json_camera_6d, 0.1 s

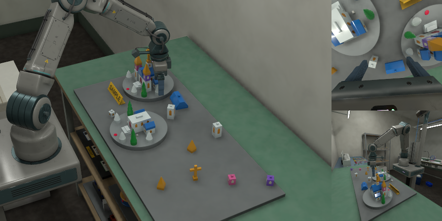R -26 -101 1933, 0 80 61, -16 -60 79, 98. Base. Camera 2052, 0 -79 -61
{"arm": {"position": [-0.026, -0.101, 1.933], "rotation": [-0.988, 0.091, -0.126, -0.155, -0.598, 0.786], "gripper": 0.098}, "base": [0.000, 0.000, 0.000]}

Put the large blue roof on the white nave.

{"arm": {"position": [0.017, -0.105, 1.957], "rotation": [-0.973, 0.146, -0.181, -0.232, -0.593, 0.771], "gripper": 0.098}, "base": [0.000, 0.000, 0.000]}
